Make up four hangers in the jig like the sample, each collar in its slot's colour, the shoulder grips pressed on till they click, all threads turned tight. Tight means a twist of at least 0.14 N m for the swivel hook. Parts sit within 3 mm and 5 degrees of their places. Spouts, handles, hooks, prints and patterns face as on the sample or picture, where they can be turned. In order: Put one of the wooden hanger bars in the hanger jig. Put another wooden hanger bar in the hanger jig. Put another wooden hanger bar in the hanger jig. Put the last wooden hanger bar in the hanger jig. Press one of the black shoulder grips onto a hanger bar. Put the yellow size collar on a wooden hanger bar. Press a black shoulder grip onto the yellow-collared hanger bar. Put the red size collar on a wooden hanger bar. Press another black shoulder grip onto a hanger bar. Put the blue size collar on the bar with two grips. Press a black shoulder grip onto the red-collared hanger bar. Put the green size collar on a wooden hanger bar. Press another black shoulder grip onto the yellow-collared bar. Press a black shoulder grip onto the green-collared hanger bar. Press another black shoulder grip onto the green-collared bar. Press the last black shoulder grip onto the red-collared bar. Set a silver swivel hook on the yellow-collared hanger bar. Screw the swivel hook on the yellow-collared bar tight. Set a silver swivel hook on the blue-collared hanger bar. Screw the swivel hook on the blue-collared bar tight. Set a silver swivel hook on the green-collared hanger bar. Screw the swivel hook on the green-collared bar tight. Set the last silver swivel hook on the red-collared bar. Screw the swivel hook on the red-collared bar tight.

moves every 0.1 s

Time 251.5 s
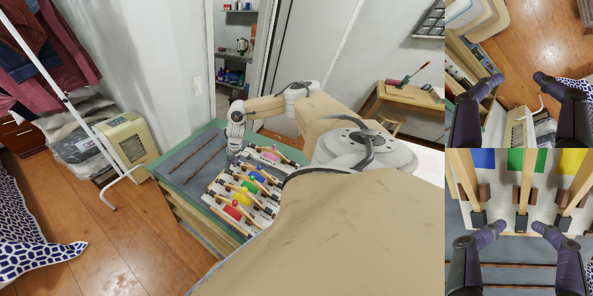C543 R516640364498600500445499416036t500474646i500526646e562547350 L394604239500600500409500458041t500529646i500471646e387518189 E452543

R537461508503481498500
R546467510503476496500
R550475511503474496500
R553480512503473495500
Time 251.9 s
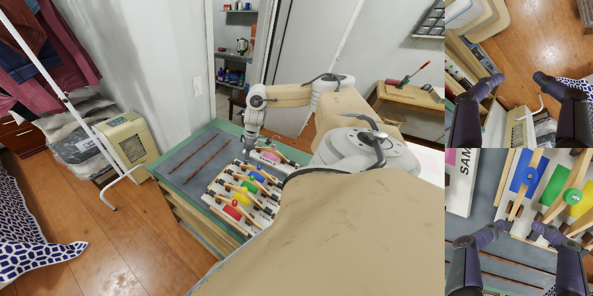C543 R535627369501600505477505403036t500474646i500526646e577541346 L394604239500600500409500458041t500529646i500471646e386518189 E452543

R554487512503473495500
R552496512503473495500
R547510512502475495500
R539522510502479495500
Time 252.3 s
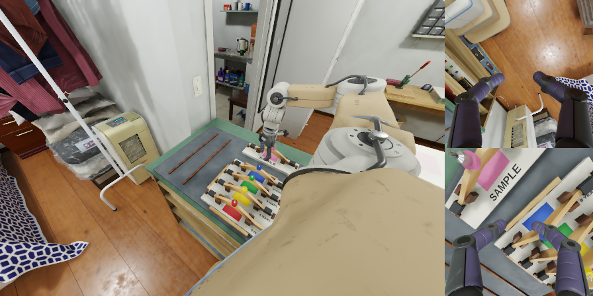C543 R555629375505599509513508401036t500474646i500526646e590540339 L394604240500600500409500458041t500529646i500471646e386518189 E452543

R524524506502486497500
R511519502501492498500
R502510499
hold
